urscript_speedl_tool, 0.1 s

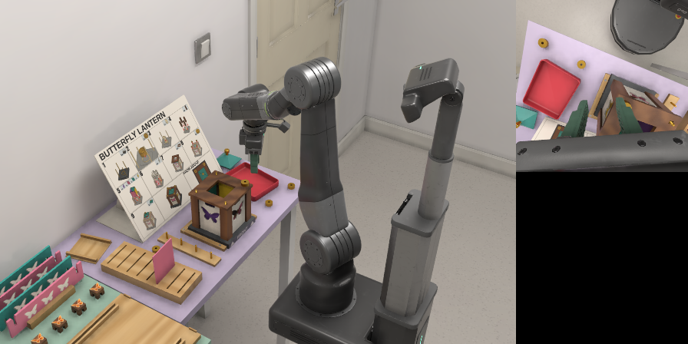R -1 1177 1650, 0 100 1, -9 1 -100, 40. Base. Camera 1378, 0 59 81, 100 -1 0

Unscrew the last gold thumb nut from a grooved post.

speedl(in_tool([-0.037, 0.114, 0.068, -0.07, -0.03, 1.10]), a=5)
rq_move(163)
set_base([0.000, 0.000, 0.00])
